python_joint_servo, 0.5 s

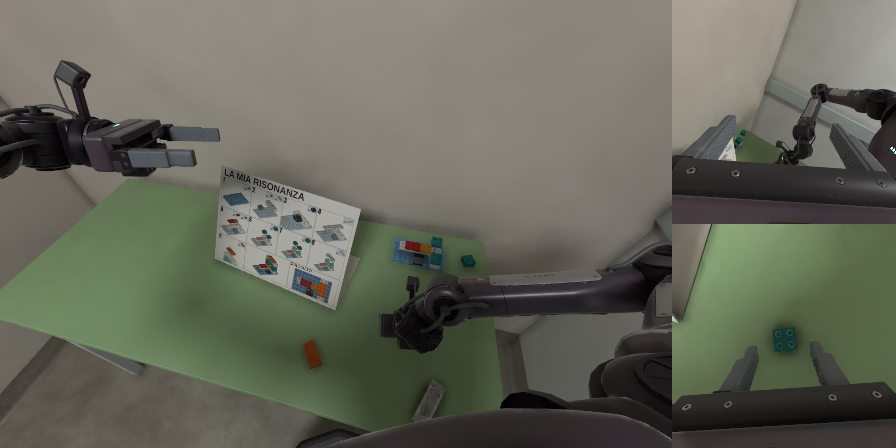R joints 47 65 -94 121 -41 -56 -38, 359 -247 59, 37 -13 -92, -33 -95 0, 60. L joints 82 51 -73 85 -34 66 -98, 536 69 517, -21 -98 -7, -94 18 30, 110. Torso joints 782. Base. Head -16 48. Camera 131 -22 752, 64 -18 -75, -28 -96 0
right.servo_j([0.817, 1.134, -1.634, 2.106, -0.716, -0.982, -0.663])
right.gripper.move(0.060)
left.servo_j([1.428, 0.895, -1.281, 1.483, -0.600, 1.158, -1.709])
left.gripper.move(0.110)
torso.move(0.782)
base.move(0.000, 0.000, 0.000)
head.move(-0.279, 0.839)

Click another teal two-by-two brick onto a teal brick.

right.servo_j([0.812, 1.118, -1.698, 2.005, -0.517, -0.909, -0.871])
right.gripper.move(0.048)
